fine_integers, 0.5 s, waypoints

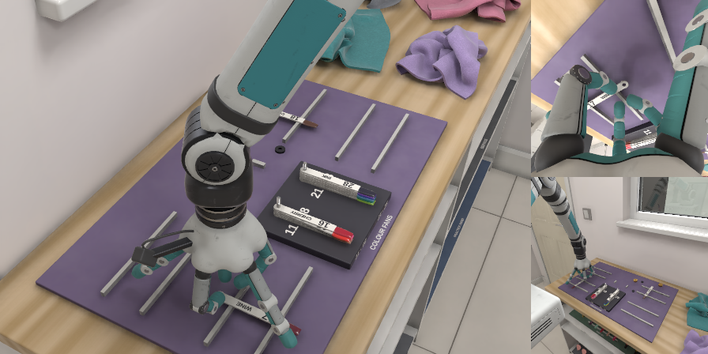R 558 219 34, 0 -1 -100, -8 -100 1, 22, tips 0 -19 133, 113 -37 129, 11 16 133, -11 15 132, -111 -36 131. Base. Camera 301 686 713, 30 -68 -67, -92 -40 1
55801,21901,3354,31327,-1270,-51,2211,0,-1904,13304,11323,-3681,12880,1102,1561,13314,-1129,1532,13220,-11103,-3598,13087,0,0,0

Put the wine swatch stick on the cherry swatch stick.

56030,22000,1246,31340,-1271,-41,2243,0,-1916,13309,11360,-3702,12845,1116,1566,13310,-1113,1660,13299,-11436,-3719,12736,4,2,0
